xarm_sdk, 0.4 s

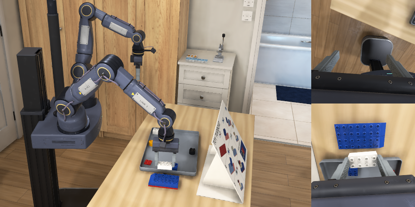R 508 -418 893, 0 0 -100, -99 11 0, 62. L 375 234 1069, 0 0 -100, 0 -100 0, 110. Camera 413 -1752 1798, 3 91 -42, 100 -2 2
right.set_servo_cartesian([507.6, -417.7, 893.5, -179.9, 0.3, -96.5])
right.set_gripper_position(482)
left.set_servo_cartesian([375.3, 233.8, 1068.8, -180.0, 0.1, 0.0])
left.set_gripper_position(850)

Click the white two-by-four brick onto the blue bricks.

right.set_servo_cartesian([517.5, -465.1, 880.0, -179.8, 0.0, -99.7])
right.set_gripper_position(409)
